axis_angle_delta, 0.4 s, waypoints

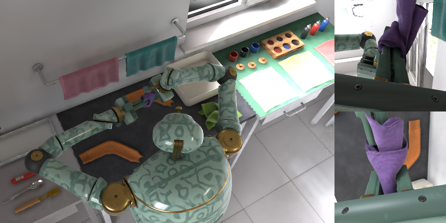R 456 -101 287, 35 17 -92, 92 13 38, 16. L 442 -50 303, 12 -99 -9, 94 9 32, 3. Base. Camera -289 329 1451, 46 -32 -83, -49 -87 6

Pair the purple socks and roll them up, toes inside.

right position: -0.1 0.0 0.0; gripper: 2.4
left rotation: 0.07 -0.99 0.11 0.1; gripper: 0.5
base: 0.0 0.0 0.0
